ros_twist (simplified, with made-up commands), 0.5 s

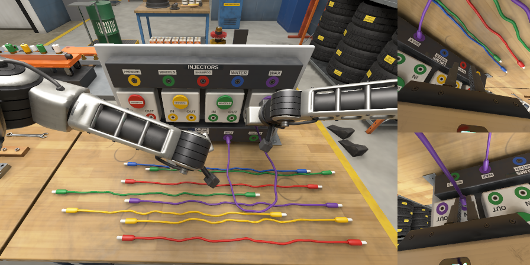R 550 -189 158, 61 -1 -79, 2 100 0, 13. L 448 34 138, 61 9 -78, -38 91 -19, 25. Base. Head 0 46. Camera 119 0 555, 70 0 -72, 0 -100 0

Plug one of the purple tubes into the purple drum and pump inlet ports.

right_twist: {linear: {x: 0.030, y: 0.000, z: 0.002}, angular: {x: 0.00, y: -0.03, z: -0.01}}
right_gripper: {position: 0.000}
left_twist: {linear: {x: 0.000, y: 0.000, z: 0.000}, angular: {x: 0.00, y: 0.00, z: 0.00}}
left_gripper: {position: 0.025}
cmd_vel: {linear: {x: 0.000, y: 0.000}, angular: {z: 0.000}}
head: {pan: 0.00, tilt: 0.00}
